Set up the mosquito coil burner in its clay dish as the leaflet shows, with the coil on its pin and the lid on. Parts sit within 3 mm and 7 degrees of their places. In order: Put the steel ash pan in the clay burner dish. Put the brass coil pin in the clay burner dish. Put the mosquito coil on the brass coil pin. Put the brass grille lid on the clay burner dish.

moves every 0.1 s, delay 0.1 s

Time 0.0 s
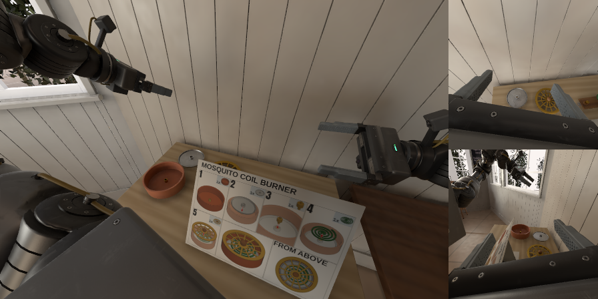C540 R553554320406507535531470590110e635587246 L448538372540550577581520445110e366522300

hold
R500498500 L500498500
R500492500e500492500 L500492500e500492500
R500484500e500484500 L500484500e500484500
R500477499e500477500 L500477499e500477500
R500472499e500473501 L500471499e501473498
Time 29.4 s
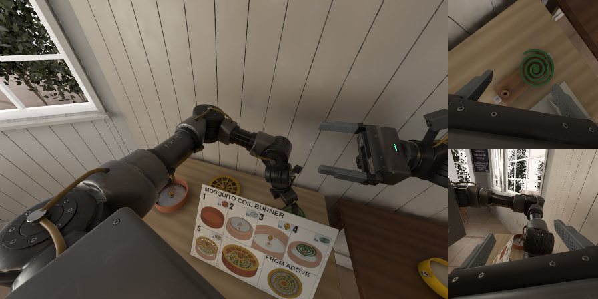C540 R553554320406507535531470590110e634587247 L566647340538592512531500405110e486564359

L516528482500509501500
L508521490500507500500
L503511496500504500500
hold
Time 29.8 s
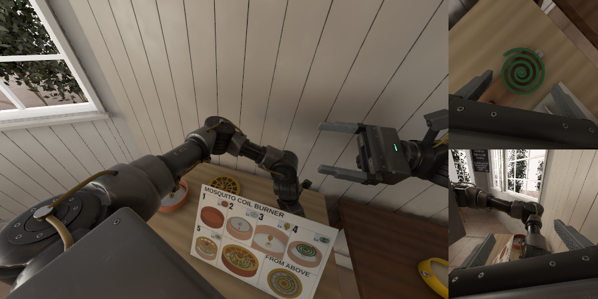C540 R553554320406507535531470590110e634587247 L572657334538592508519500402110e494572355

hold
hold
L502504500
L505509501
L507516501
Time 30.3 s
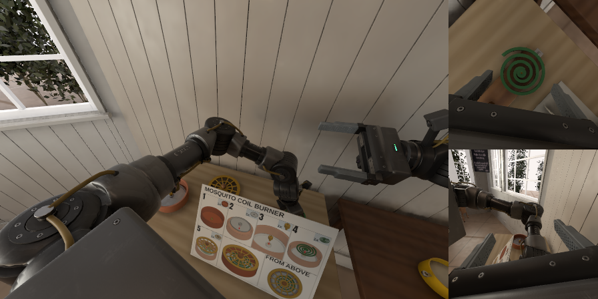C540 R553554320406507535531470590110e634587247 L573657334538592507519500402110e494573354

L509519502
L508520501
L507517502
L505512501
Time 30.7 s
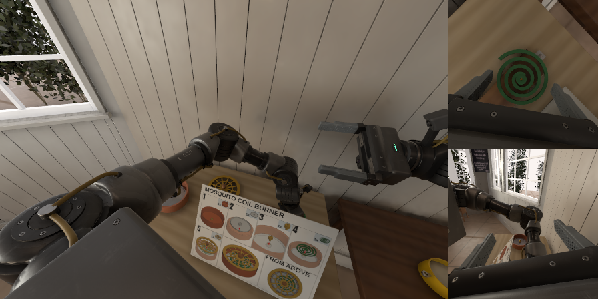C540 R553554320406507535531470590110e634587247 L576664335538592507519500402110e496577352

L503507500
L501503500
hold
hold
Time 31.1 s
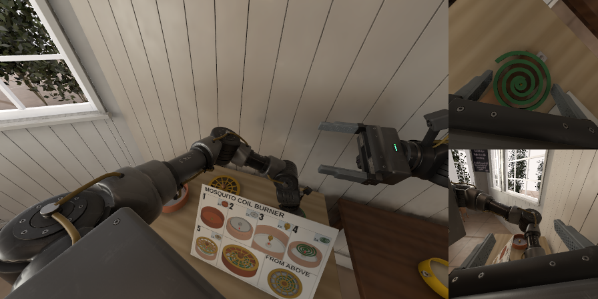C540 R553554320406507535531470590110e634587247 L577668335538592507518500402110e497580351

L500500500500500500497
hold
hold
L500500500500500500497
hold
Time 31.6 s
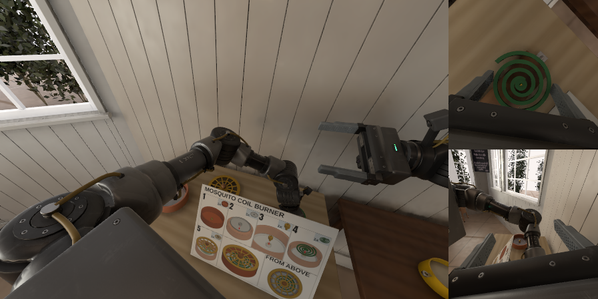C540 R553554320406507535531470590110e634587247 L577668335538592507518500402107e498580350

L500499500500500500497
hold
L500499500500500500497
hold
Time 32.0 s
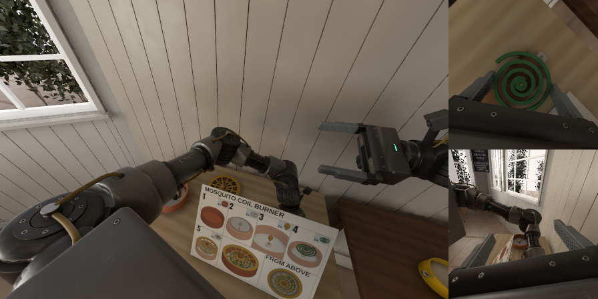C540 R553554320406507535531470590110e634587247 L577667335538592507518500402101e498580350

L500500500500500500497
hold
L499500500500500500497
hold
hold
L500500500
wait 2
L500496500
L500490500
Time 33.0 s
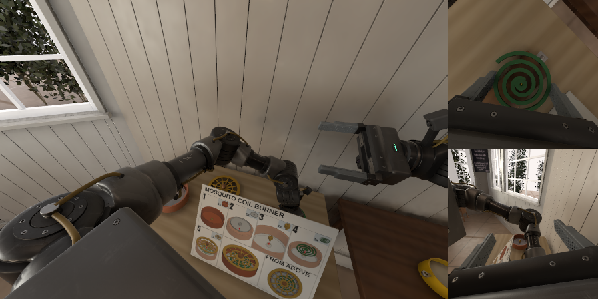C540 R553554320406507535531470590110e634587247 L577667335538592507518500402098e498580351

L500481500
L498474501
L493468507
L486466515500500500500
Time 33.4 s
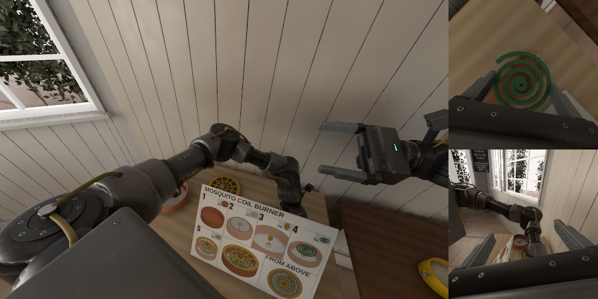C540 R553554320406507535531470590110e634587247 L577661335538592507519500402098e497576352

L477465526
L468468533
L460474536
L457478536
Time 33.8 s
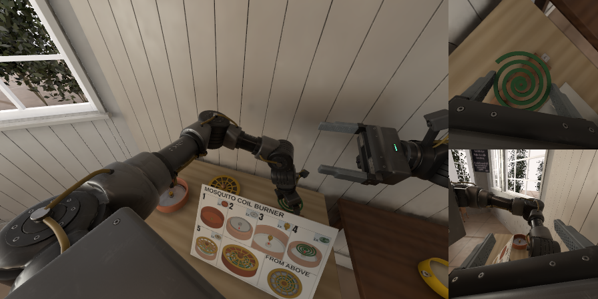C540 R553554320406507535531470590110e634587247 L569649343538592508519500402098e487567358

L454482534
L452485534e447485514
L449488531
L448490530
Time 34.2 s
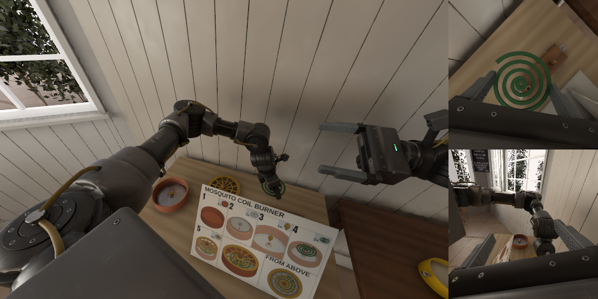C540 R553555320406507535531470590110e634587246 L552642356539592507519500402098e468561365

L445492527
L445493525
L443495522
L443497519
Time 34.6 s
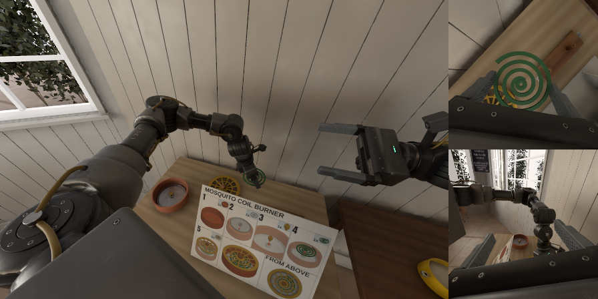C540 R553555320406507535531470590110e634587246 L532639367539592507519500402098e446559367

L442498516
L440500514
L440501511e443498484
L439503508e444499481
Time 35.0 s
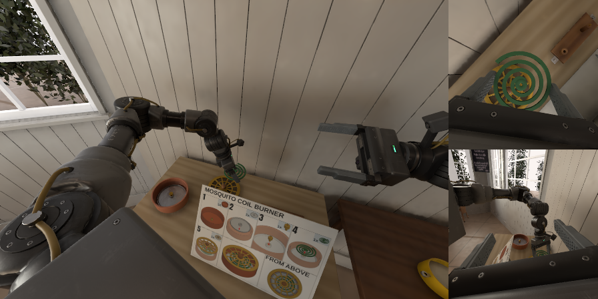C540 R553555320406507535531470590110e634587246 L510638374539592508519500402098e424559363

L440504506e446499479
L440505503
L441506500
L440509497
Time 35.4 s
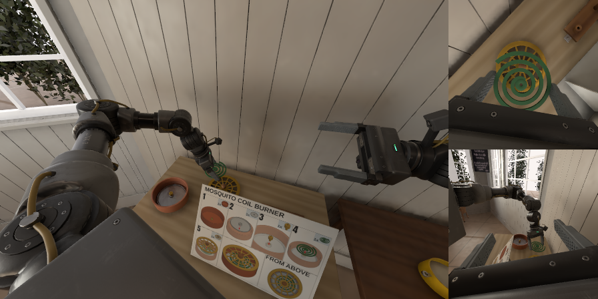C540 R553554320406507534531470590110e634587247 L487638376539592508519500402098e403558355

L440511494
L440513492
L443515489
L444517486
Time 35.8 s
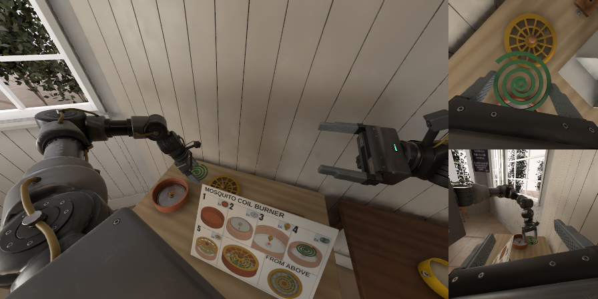C540 R553555320406507534531470590110e634587246 L464642374539592508519500402098e385560342

L446520485
L449524483
L456528483
L464530485
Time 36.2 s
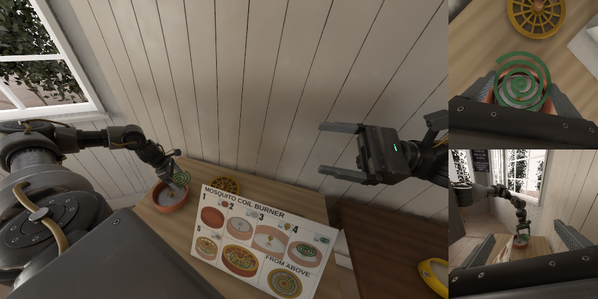C540 R553555320406507534531470590110e634587247 L444650368539592507518500402098e373561328

L476529489
L486527493
L494521497
L497515499
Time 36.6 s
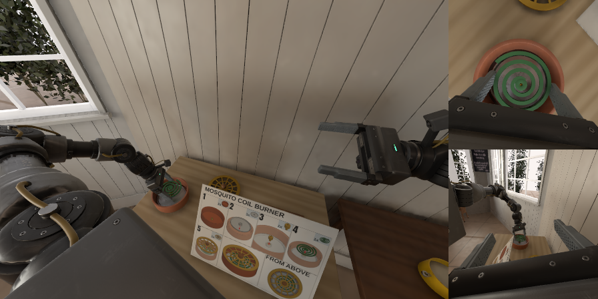C540 R553555320406507535531470590110e635587247 L433661364539592507518500402098e370561324

L500507500
hold
hold
L500500500
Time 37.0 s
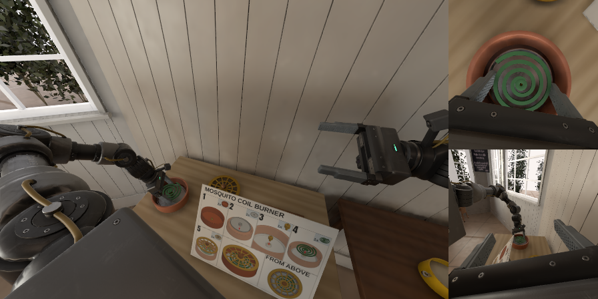C540 R553555320406507535531470590110e634587247 L432665363538592507519500402098e371561325

L500500500
L500501500
L501503500
L501505500
L501506500
L500507499
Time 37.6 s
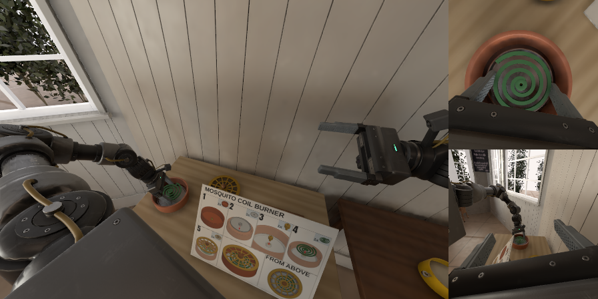C540 R553555320406507535531470590110e634587247 L433666364538592507519500402098e371562326

L500507499
L500505500
hold
hold
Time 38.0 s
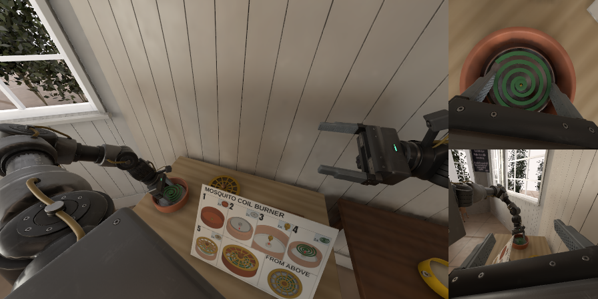C540 R553555320406507535531470590110e634587247 L433669363538592507519500402098e372562327

hold
L500501500500500500512
hold
hold
L500500500
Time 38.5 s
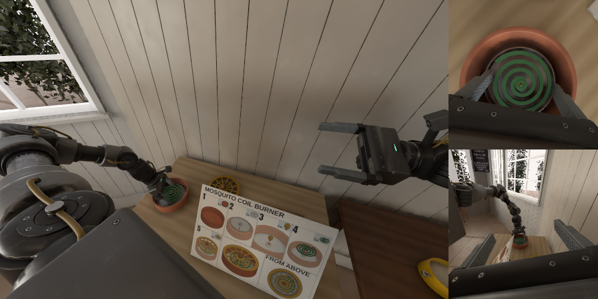C540 R553555320406507535531470590110e634587247 L433669364538592507519500402110e372562327

hold
hold
L500493499
L501484500500500500460
L504471501500499499460
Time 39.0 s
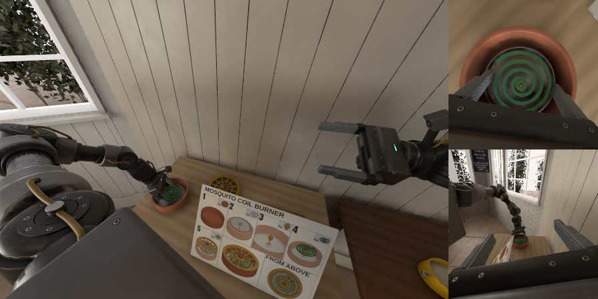C540 R553555320406507535531470590110e634587247 L433668363538592507519500402110e372562327

L509460502500498498460e490496484
L520456503500496498460e494497489
L531457505501495497467
L543463508501494497500
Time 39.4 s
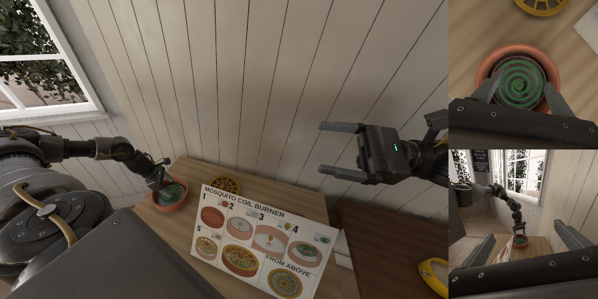C540 R553554320406507534531470590110e635587247 L436655364540591509521500402074e368560322

L549471509501494496500
L554479510501493496500
L555486510501493496500
L557492510501493496500
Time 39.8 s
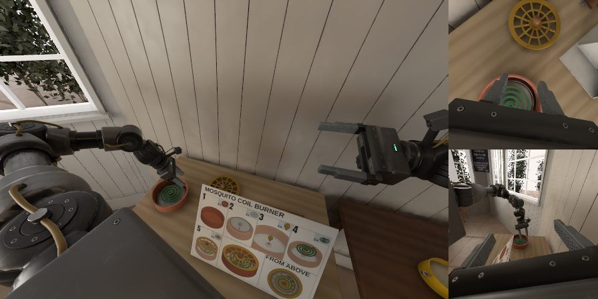C540 R553555320406507535531470590110e634587247 L453643367543589514529500404056e373560329

L557498510501493496500
L557505510501493496500e540503538
L556511510502493496500e542505536
L552520510502494496500e543510532
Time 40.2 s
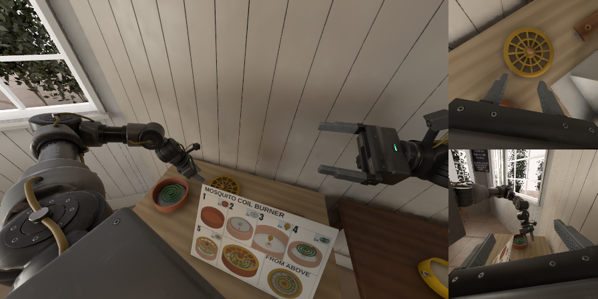C540 R553554320406507535531470590110e634587247 L475642372546587519538500408056e386562343

L546529508502494496500e541515527
L534534506502495496500
L523536504502495497500
L511529503
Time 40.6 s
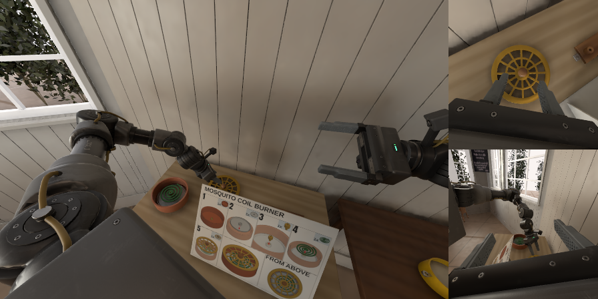C540 R553554320406507535531470590110e634587247 L493651375549584524545500411056e402566354

L504522501
hold
hold
L499500500
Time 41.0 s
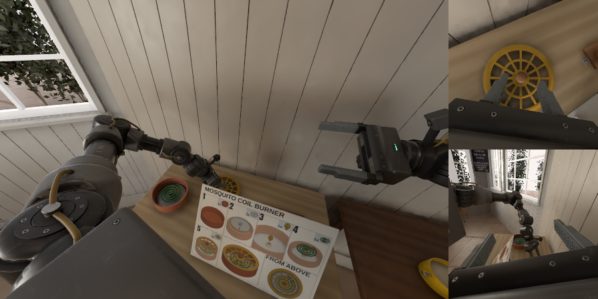C540 R553554320406507535531470590110e634587247 L496660376549583526548500412056e406571356

hold
hold
L502504501
L504509503
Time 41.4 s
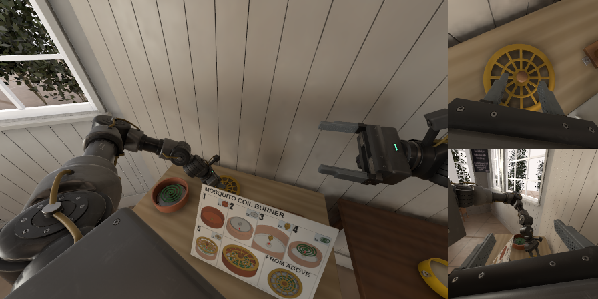C540 R553554320406507535531470590110e634587247 L496660376549583527548500412056e406571355

L507516504
L507520505500499500488
L508520504
L506516503500500500482
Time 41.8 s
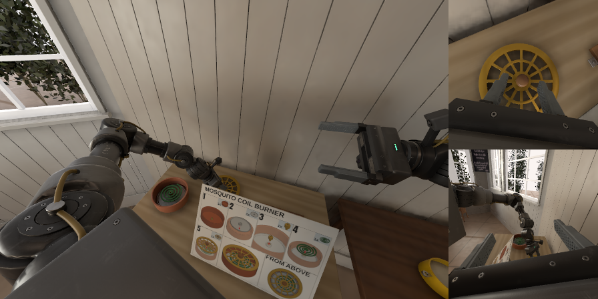C540 R553554320406507535531470590110e634587247 L498666377549583527548500412054e409574356

L505511502
L502507501
L501504500
hold
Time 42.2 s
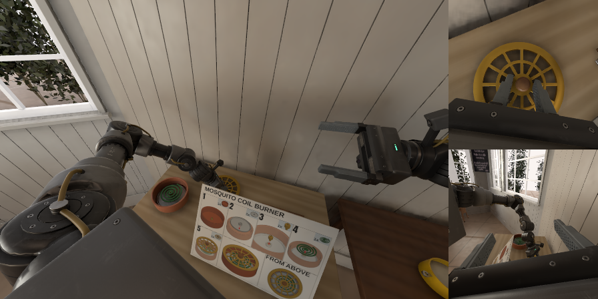C540 R553554320406507535531470590110e634587247 L500670378549583526548500412038e412578357

hold
L500499500501500500462
hold
hold
L500500500
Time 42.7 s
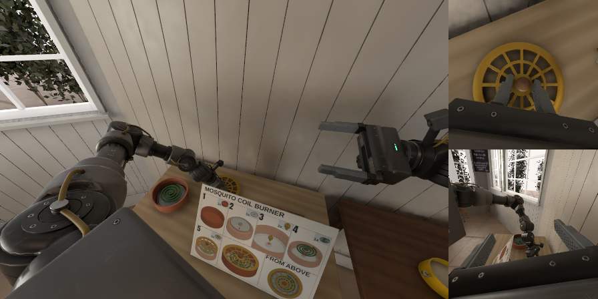C540 R553554320406507535531470590110e634587247 L500670378549583527548500412029e413578357

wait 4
L500495500500499500500
L498489500500497500500
L492481499500493499500
L483476497500489500500
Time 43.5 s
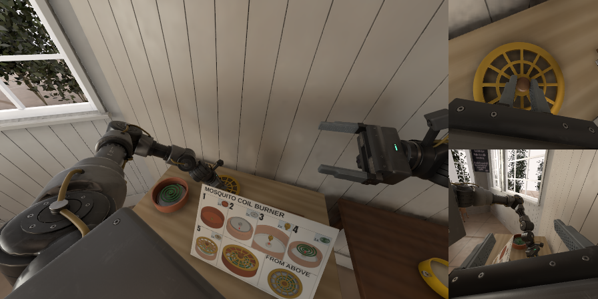C540 R553554320406507535531470590110e634587246 L500669378548583528549501413025e412577357

L471473495500485500500
L463472494500483500500
L456475493500481500500
L452478492500481500500
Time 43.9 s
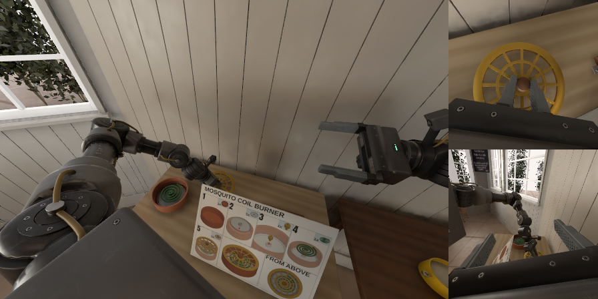C540 R553554320406507534531470590110e634587247 L490660377543583536564500423025e403572354

L449481491500480500500
L448484490500480500500
L447486490500480500500
L447488490500480500500
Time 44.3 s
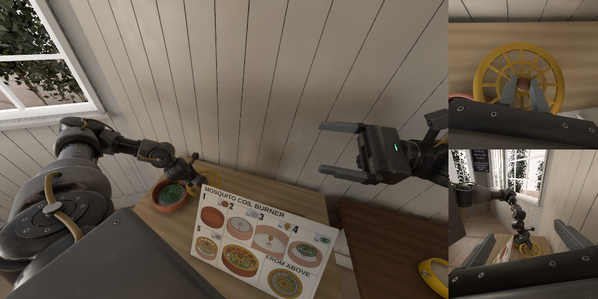C540 R553554320406507534531470590110e634587247 L472652373533583546581500442025e390567345

L447490490500480500500
L448493490500480500500
L450497490500481500500
L452500491500481500500
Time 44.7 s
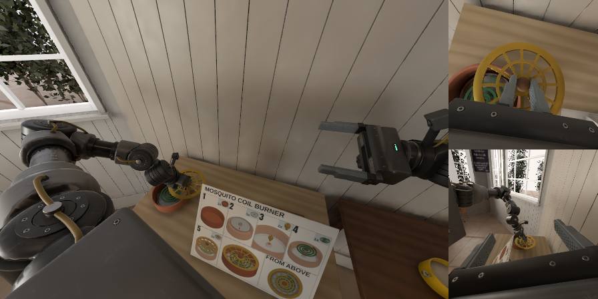C540 R553554320406507534531470590110e634587247 L452648369520583552594500465025e378564335

L459504492500483500500
L466507493500485500500
L476511495500488501500
L484513497500490501500
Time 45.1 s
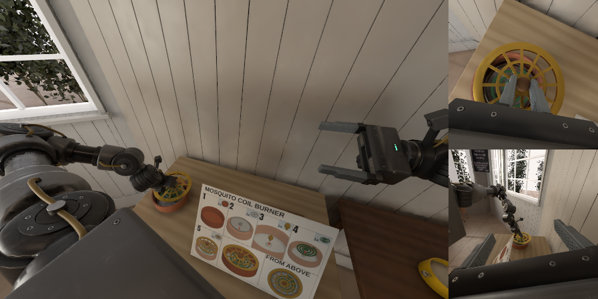C540 R553554320406507534531470590110e635587247 L436650366508583556599500487025e372561326

L492512498500493501500
L497510499500496500500
L499506499
hold
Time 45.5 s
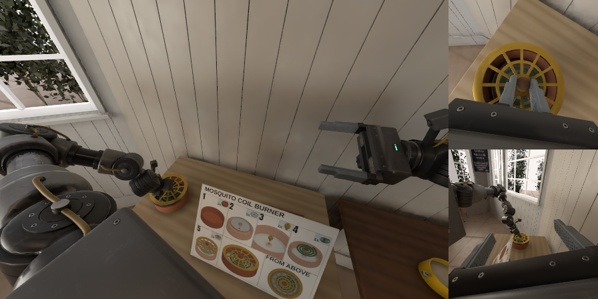C540 R553554320406507535531470590110e634587246 L431654365501583556600500497025e372562327

hold
hold
hold
hold
hold
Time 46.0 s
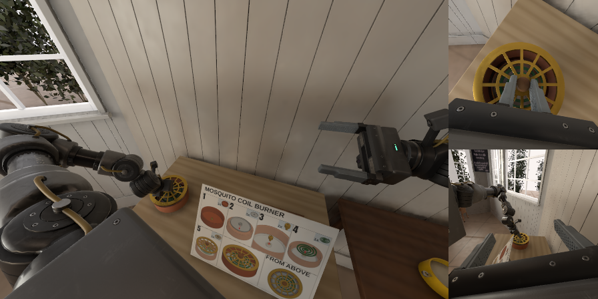C540 R553554320406507535531470590110e634587247 L431655365501583556600500497025e372562327

L501499500
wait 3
L500499499
L500501499
L500503499
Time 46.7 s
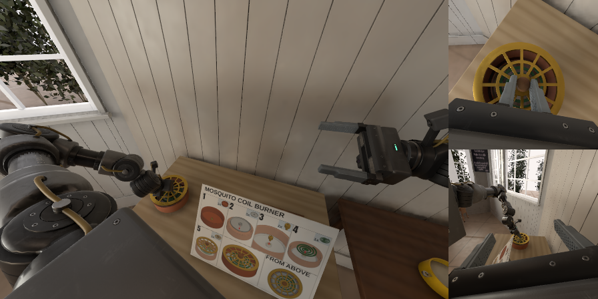C540 R553554320406507535531470590110e634587247 L431655365501583556600500497025e372562328

L500505499
L500506499
L500506499
L500505499
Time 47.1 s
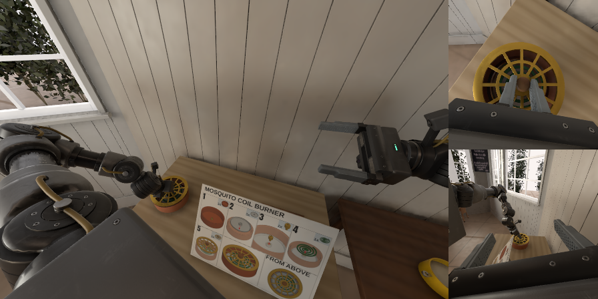C540 R553554320406507535531470590110e634587247 L432657365501583556600500497025e373563328

hold
L500500500
hold
hold
hold
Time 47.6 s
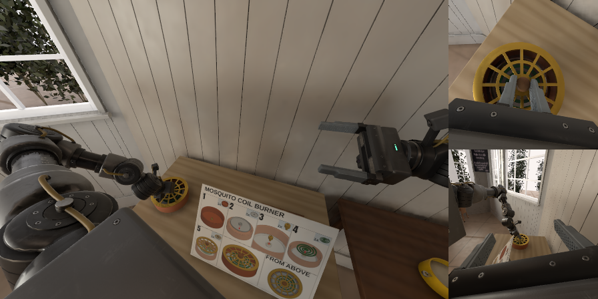C540 R553554320406507535531470590110e634587247 L431658365501583556600500497025e373563328

L500500500500500500525
hold
hold
hold
hold
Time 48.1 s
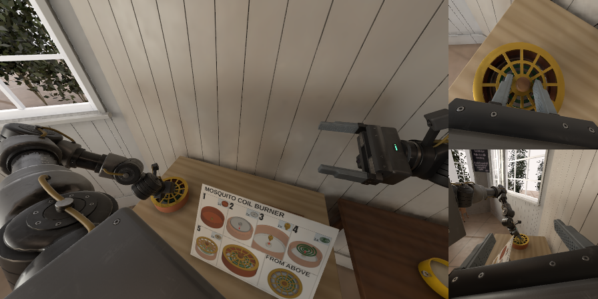C540 R553554320406507535531470590110e634587247 L431658365501583556600500497046e373563329

hold
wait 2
L500493500500500500520
L499484500
L494469501500502500500
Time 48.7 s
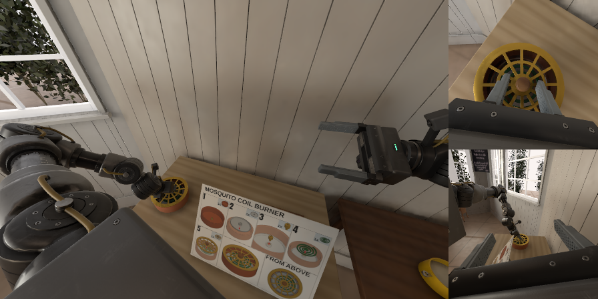C540 R553554320406507535531470590110e634587247 L431657365501583556600500497052e373563328

L487459502500503500500e479488470
L475454504500506500500e470485450
L467457506500508500500e468489439
L461464506500509500500e472490435
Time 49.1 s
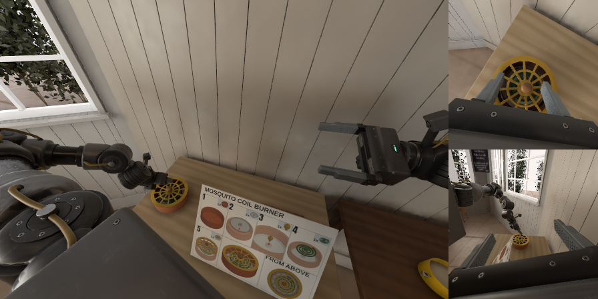C540 R553555320406507534531470590110e634587246 L425643367505583556600500492070e366559318

L464471507500509500500e480494444
L472480506500507500500e487498460
L481487505500505500500e493499475
L491494503
